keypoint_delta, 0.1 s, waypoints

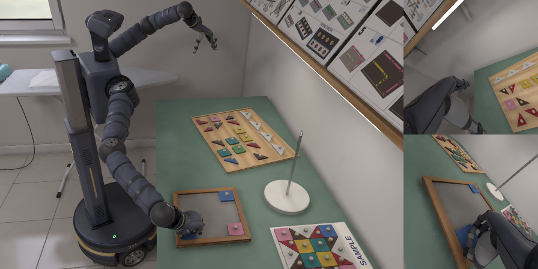R -21 902 720, 3 100 3, 76 -4 64, 4, tips 18 33 106, 18 59 108, 7 45 63, -10 43 56, -22 41 51. L 29 522 1547, 0 100 0, -87 0 -50, 96, tips 15 12 123, 21 -106 124, 4 -106 125, -13 -107 122, -28 -104 102. Base. Camera 1740, 1 56 83, 100 -2 0

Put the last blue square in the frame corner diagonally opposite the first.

R500493500496499497504499504t500495501i500503499m500499500r500500500l501500500 L500500500 B500500500
